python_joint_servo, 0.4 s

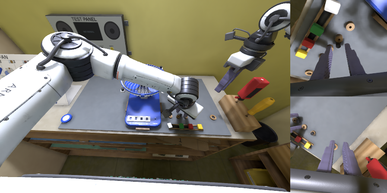R joints 114 56 -107 93 -77 92 5, 483 -332 176, 0 1 -100, 50 -87 0, 20. L joints 97 -9 -108 87 -101 58 -123, 423 -179 46, 27 -26 -93, 71 70 0, 32. Torso joints 353. Camera 148 3 489, 65 3 -76, 4 -100 0
right.servo_j([1.981, 0.980, -1.865, 1.616, -1.342, 1.607, 0.084])
right.gripper.move(0.020)
left.servo_j([1.695, -0.154, -1.887, 1.523, -1.766, 1.011, -2.149])
left.gripper.move(0.032)
torso.move(0.353)

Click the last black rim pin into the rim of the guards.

right.gripper.move(0.032)
left.servo_j([1.682, -0.162, -1.897, 1.508, -1.775, 1.002, -2.151])
left.gripper.move(0.000)
